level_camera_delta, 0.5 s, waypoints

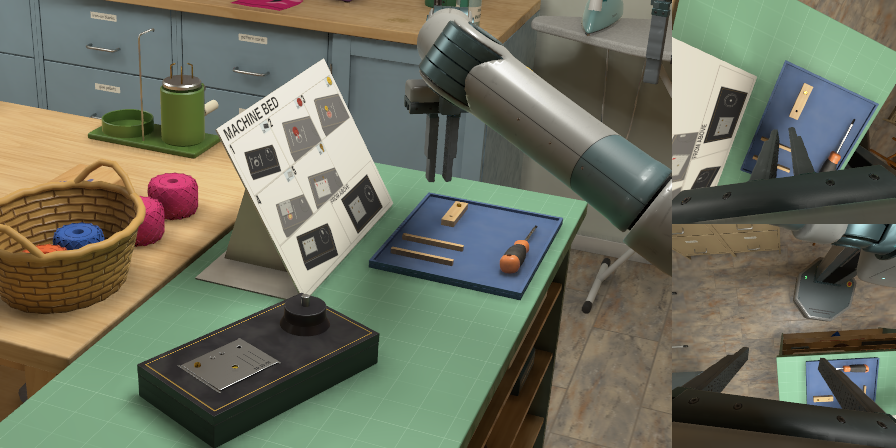R 597 548 1868, 0 100 0, -56 0 -83, 128. L 205 728 1784, 0 100 -1, 99 0 17, 19. Base. Camera 843, 1 42 91, 100 -3 0

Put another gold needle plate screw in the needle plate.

R500500500 L550551575501463501500 B500500500
